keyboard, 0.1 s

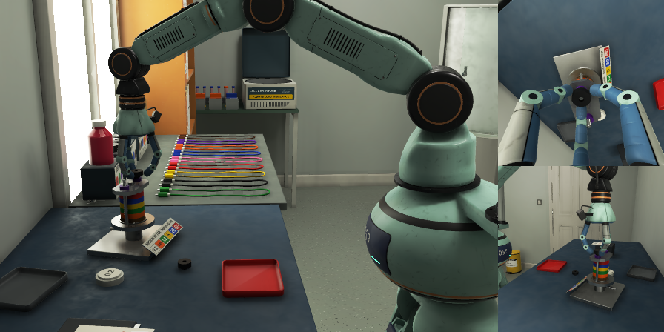R -266 346 1225, 0 100 0, 56 0 -83, 31, tips 0 -23 146, 21 12 146, -19 12 146. Base. Camera 516, 0 26 96, 100 0 0

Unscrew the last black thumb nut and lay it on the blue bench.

> e12 z3 thumb 0 -2 0 middle -1 0 0
